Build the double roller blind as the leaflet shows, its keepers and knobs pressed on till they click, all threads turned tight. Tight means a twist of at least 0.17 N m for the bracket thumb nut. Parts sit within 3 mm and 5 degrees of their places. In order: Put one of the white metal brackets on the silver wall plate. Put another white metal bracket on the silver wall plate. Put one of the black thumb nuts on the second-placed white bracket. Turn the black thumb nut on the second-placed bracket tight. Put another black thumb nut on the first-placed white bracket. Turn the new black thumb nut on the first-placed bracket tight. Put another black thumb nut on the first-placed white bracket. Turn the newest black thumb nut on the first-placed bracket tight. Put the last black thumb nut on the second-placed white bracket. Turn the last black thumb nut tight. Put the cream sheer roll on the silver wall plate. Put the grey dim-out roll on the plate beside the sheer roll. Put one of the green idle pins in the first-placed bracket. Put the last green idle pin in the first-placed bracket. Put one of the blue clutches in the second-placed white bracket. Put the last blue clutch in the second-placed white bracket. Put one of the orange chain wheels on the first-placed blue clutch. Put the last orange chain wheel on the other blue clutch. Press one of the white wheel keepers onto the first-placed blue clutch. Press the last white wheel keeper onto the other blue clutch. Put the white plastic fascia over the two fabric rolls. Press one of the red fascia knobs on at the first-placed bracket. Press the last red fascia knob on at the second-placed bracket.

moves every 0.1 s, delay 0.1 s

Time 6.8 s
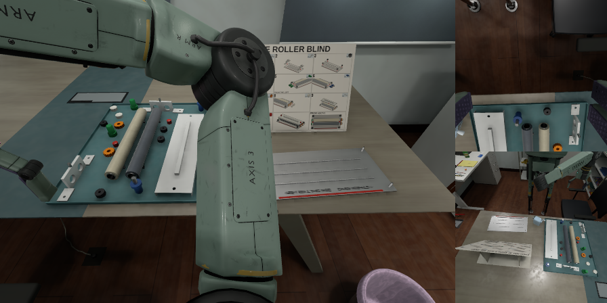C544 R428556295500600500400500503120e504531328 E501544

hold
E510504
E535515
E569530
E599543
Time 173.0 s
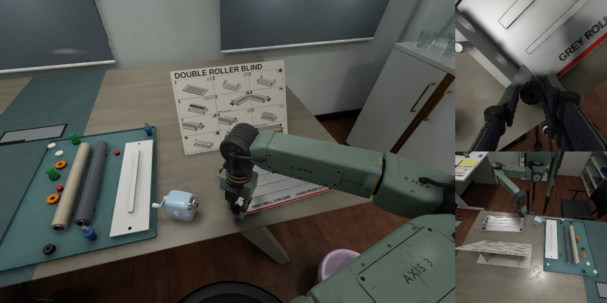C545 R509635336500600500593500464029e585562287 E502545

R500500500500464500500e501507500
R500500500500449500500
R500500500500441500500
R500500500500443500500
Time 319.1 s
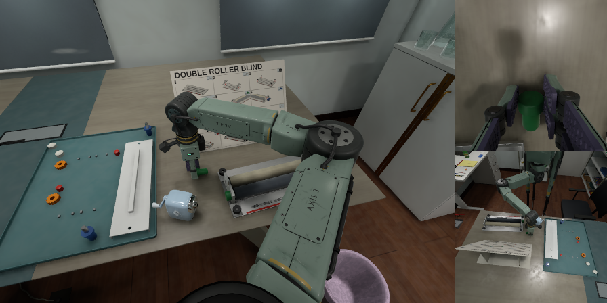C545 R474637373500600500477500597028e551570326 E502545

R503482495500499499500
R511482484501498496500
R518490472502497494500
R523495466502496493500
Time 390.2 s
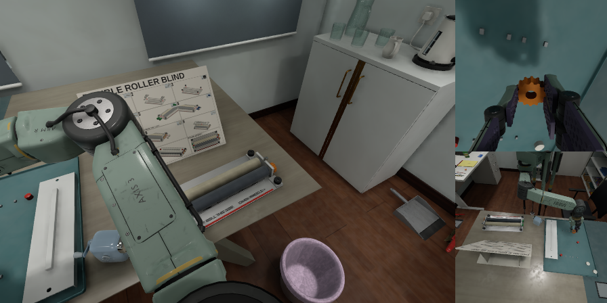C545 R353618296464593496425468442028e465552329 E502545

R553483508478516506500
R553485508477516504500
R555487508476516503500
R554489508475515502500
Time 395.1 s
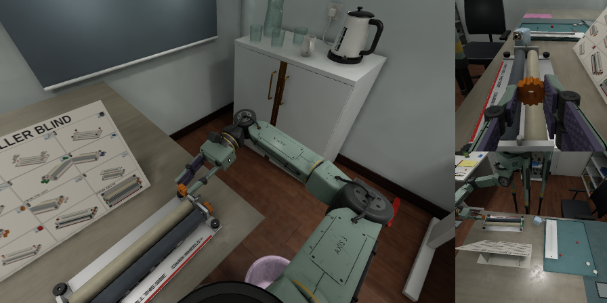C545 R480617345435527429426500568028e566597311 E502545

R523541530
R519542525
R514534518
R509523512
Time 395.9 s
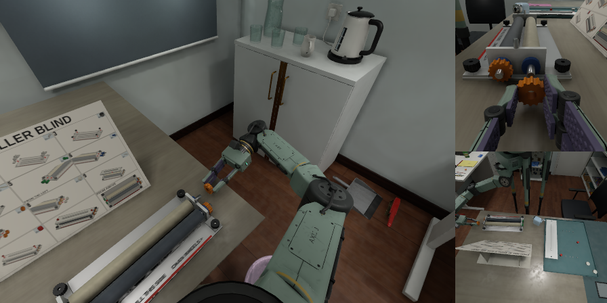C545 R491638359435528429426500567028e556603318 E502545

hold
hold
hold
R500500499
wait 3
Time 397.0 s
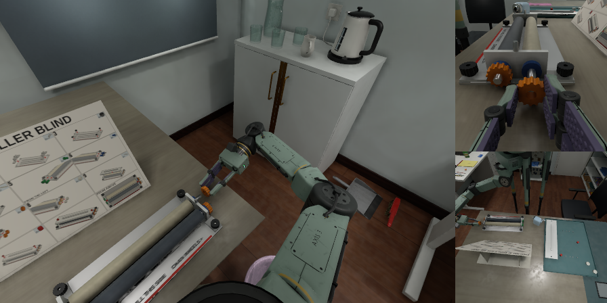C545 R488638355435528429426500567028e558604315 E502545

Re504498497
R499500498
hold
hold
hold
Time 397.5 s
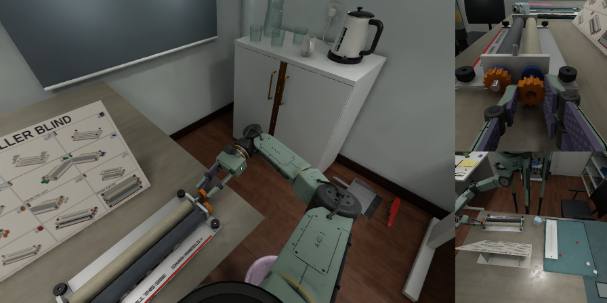C545 R487638354435528429426500568028e559604315 E502545

R498500499
R497500498
R497500497
R498500497
R497500497
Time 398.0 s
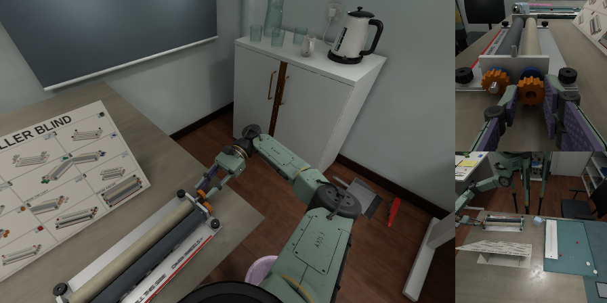C545 R485638353435528429426500567028e560604314 E502545

R497500496
R497500496
R497500497
hold
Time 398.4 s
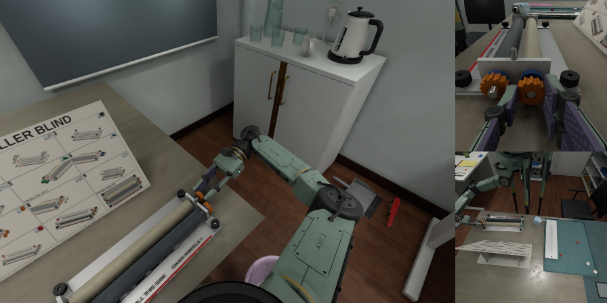C545 R484638351435528429426500567028e560605313 E502545

hold
hold
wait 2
R500500500500500499510
hold
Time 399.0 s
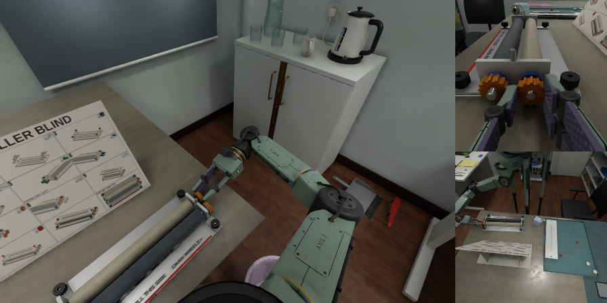C545 R484638351435528429426500567028e560605313 E502545

hold
hold
hold
hold
R503500503
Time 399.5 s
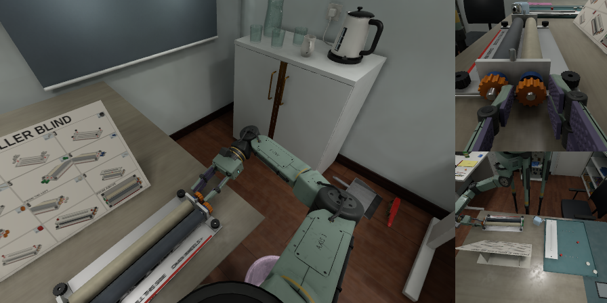C545 R484638351435528429426501567038e560605313 E502545

R506500506500500500479
R505500505
hold
hold
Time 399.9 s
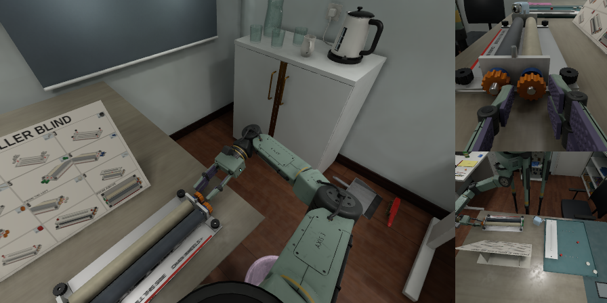C545 R486638353435528429426501568038e560604314 E502545

hold
hold
hold
hold
hold
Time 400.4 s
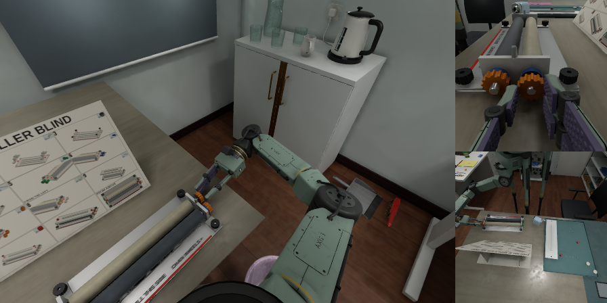C545 R485638353435528429426501567020e560604314 E502545

hold
hold
R498500498
R496500496
R495500495
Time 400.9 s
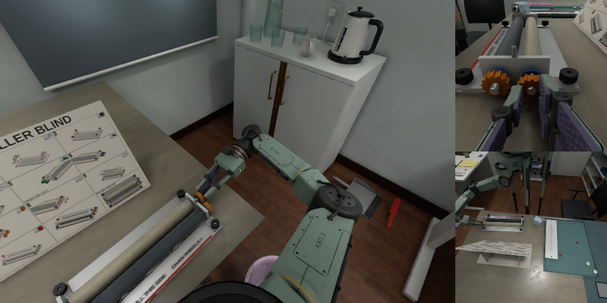C545 R485638352435528429426501567018e560604314 E502545

R496500496
hold
R499500499
hold
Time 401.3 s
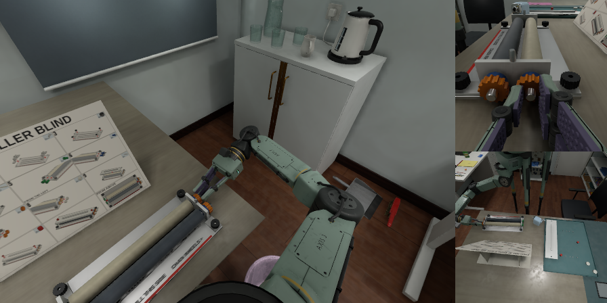C545 R484638351435528429426501567018e561605313 E502545

hold
R508495508
R514488515501500501524
R513475515503499501500
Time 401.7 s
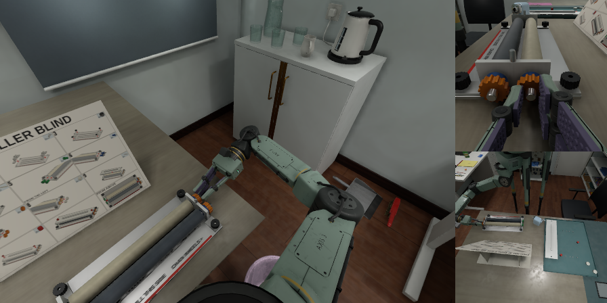C545 R486636353435528429426500568017e560603314 E502545

R504464507506498502500
R489458495517496506500e514478495
R476460484528494509500
R470465478534491510500
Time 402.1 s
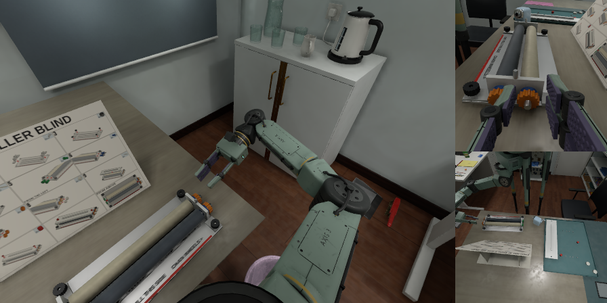C545 R485622354436537432424484563041e565595313 E502545

R468471477536489511500
R467477477536486510500
R467482477535485508500
R466485476534483507500e499489504
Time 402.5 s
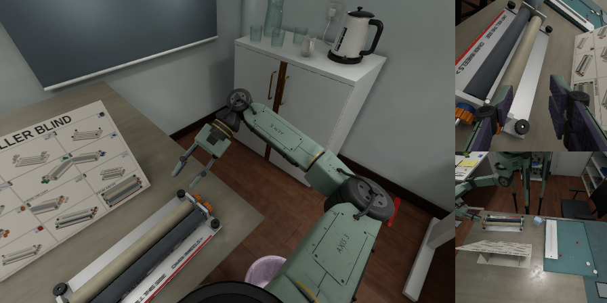C545 R471610344441561447420448530042e567591312 E502545

R467488477533482506500
R467491477533479504500
R468494477532479502500
R467497476532477500500
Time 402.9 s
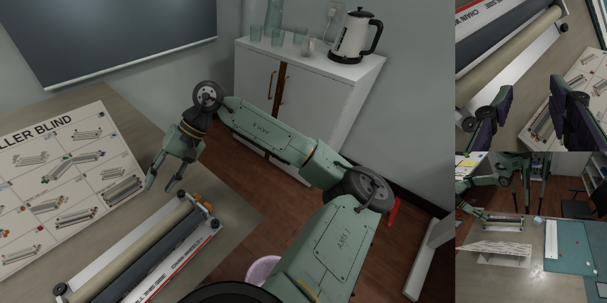C545 R457605334449579466423440479042e564585316 E502545

R468500477530476498500
R468504477529475496500
R467508477528474495500
R468514477526473493500
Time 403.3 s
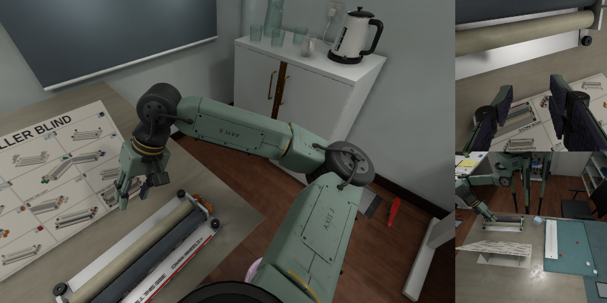C545 R443606324461591488438464431042e551575327 E502545

R470518478525474491500
R476516483519480493500
R483512488513486495500
R492506494506493497500
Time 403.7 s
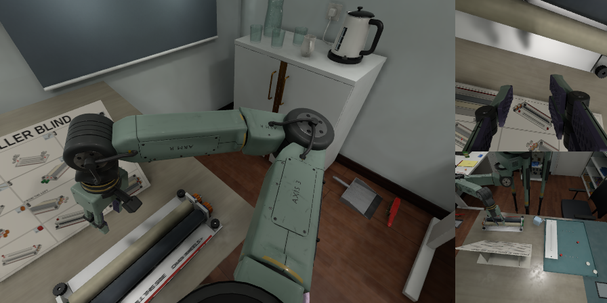C545 R432613316473596507463496407042e534565335 E502545

hold
hold
R501500500500500501500
hold
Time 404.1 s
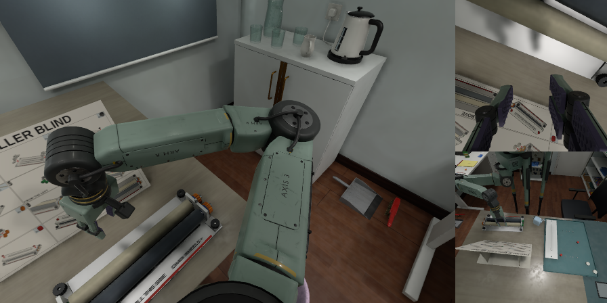C545 R430614315474596509467500405042e532564335 E502545

hold
B499500501
B500503507
B500509519
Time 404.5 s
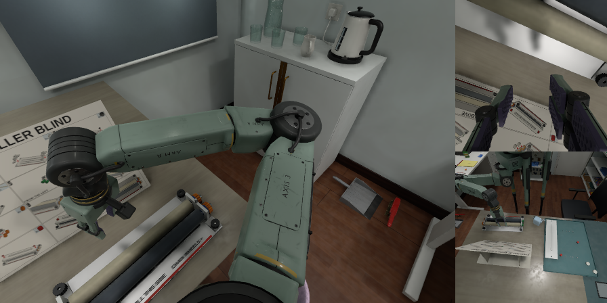C545 R430614315474596509467500405042e532565335 E502545

B500515534
B500521547
R499500500 B500525557
B499529565
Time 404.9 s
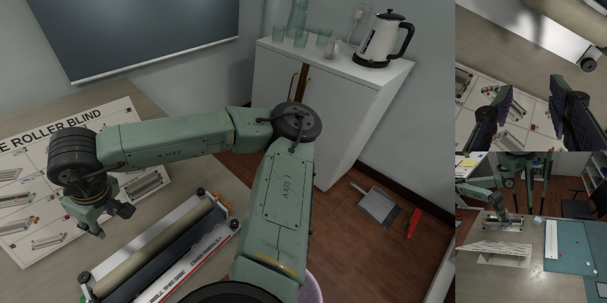C545 R430614315473596509467500405042e528565336 E502545

B499531570
B499532574
B499532573
B499531569
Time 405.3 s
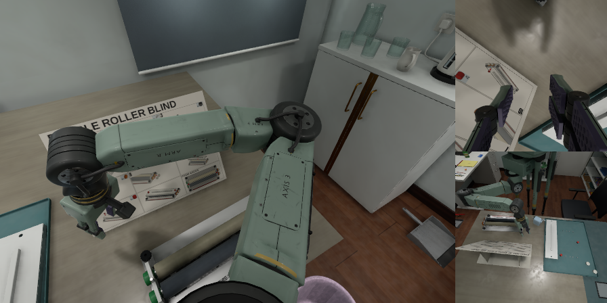C545 R430614315474596509467500405042e527565336 E502545

B499528564
B499524555
B500519543
B500513531
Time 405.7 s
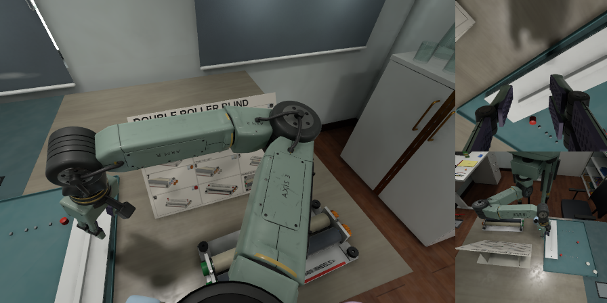C545 R430614315474596509467500405042e530564335 E502545

B500507517
hold
hold
hold
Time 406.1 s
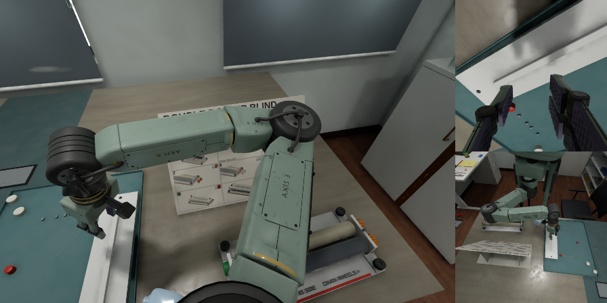C545 R430614315474596509467500405042e533564335 E502545

hold
hold
R487502503
R472503507
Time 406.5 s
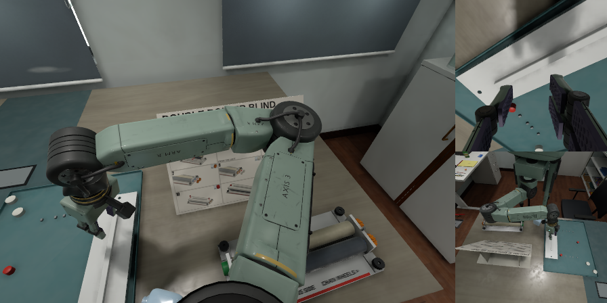C545 R428614315473596509467500405042e531565336 E502545

R457505511
R450506513
R447506513
R445506513
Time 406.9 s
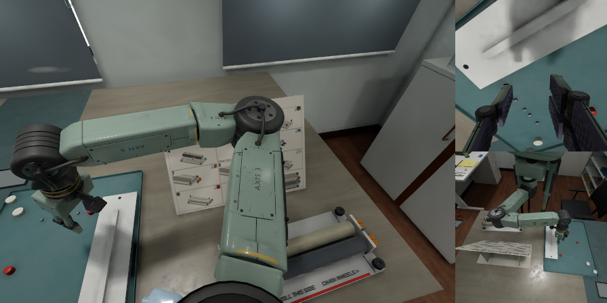C545 R409617320474596509467500405042e511564339 E502545

R444506514
R445506514
R445506514500501501500e449506495
R444506514e449507492
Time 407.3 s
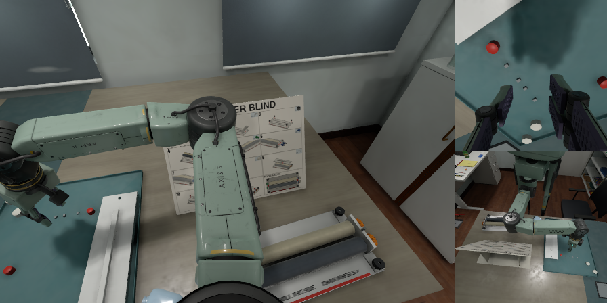C545 R385619326475596508467500406042e489565339 E502545

R444507514e449507489
R445506514e450507486
R447506514
R449506513
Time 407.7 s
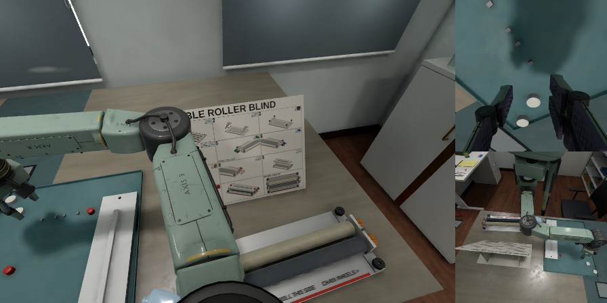C545 R362622332475596508467499406042e468568333 E502545

R461505510
R475502506
R487501504
hold
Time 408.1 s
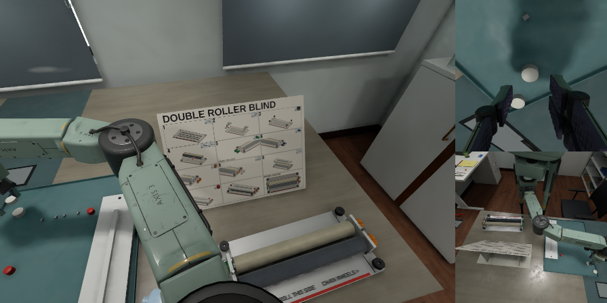C545 R350624335474596508467499406042e456569327 E502545

R500500501
hold
hold
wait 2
R500500501
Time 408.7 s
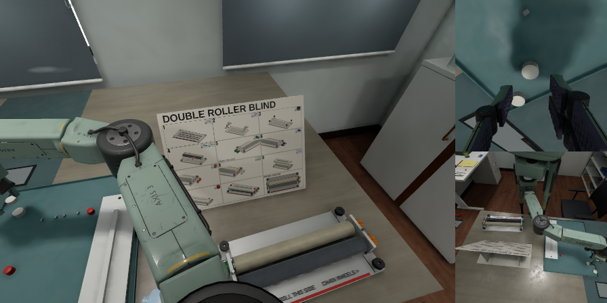C545 R350624335474596509467500406042e457569327 E502545

hold
hold
hold
R498513501
R496526501
